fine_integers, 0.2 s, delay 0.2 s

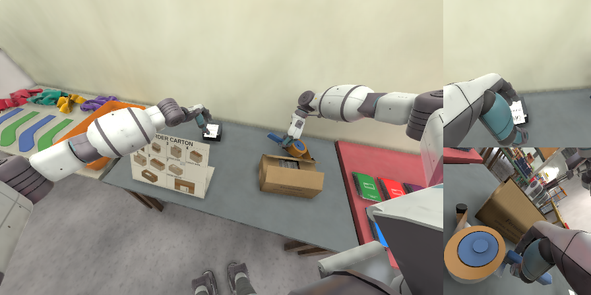R 580 -511 100, 18 25 -95, -81 59 0, 16, tips 22 40 153, 29 76 154, 6 76 154. L 698 -94 227, -5 -44 -90, -96 27 -7, 70, tips 21 -13 153, 30 -103 154, 5 -103 154. Base. Head -14 52. Camera 118 -19 769, 60 -15 -78, -25 -97 0
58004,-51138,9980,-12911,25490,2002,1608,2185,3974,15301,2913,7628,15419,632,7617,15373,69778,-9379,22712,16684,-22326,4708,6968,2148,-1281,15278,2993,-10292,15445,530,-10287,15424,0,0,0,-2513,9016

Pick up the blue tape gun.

57939,-51162,15322,-11568,22844,3661,110,2441,6751,14290,2956,5974,14845,591,6835,15082,69858,-9340,22663,16688,-22322,4704,7000,2126,-1248,15277,2988,-10273,15446,529,-10328,15439,2,16,1,-2532,9021
